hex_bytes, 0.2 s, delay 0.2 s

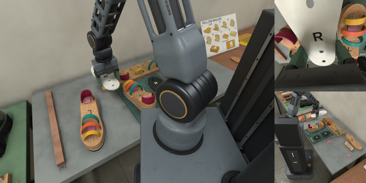R -152 397 548, 0 100 -1, 85 1 53, 72. Base. Camera 555, -3 66 75, 100 5 0

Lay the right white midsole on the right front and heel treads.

70EA1D7F08008008005CD800800800
